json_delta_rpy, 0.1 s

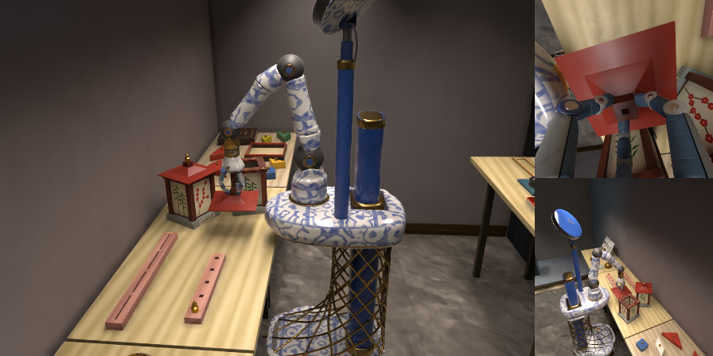R 358 -8 192, 0 1 -100, 75 -66 0, 32, tips 0 -24 146, 21 12 145, -21 12 146. Base. Camera 13 1588 920, 12 -91 -39, -99 -12 -3

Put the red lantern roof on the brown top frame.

{"arm": {"position": {"x": -0.3, "y": -6.7, "z": 22.4}, "rotation": {"roll": 0.0, "pitch": -0.1, "yaw": 0.5}, "grip": 0.12}}
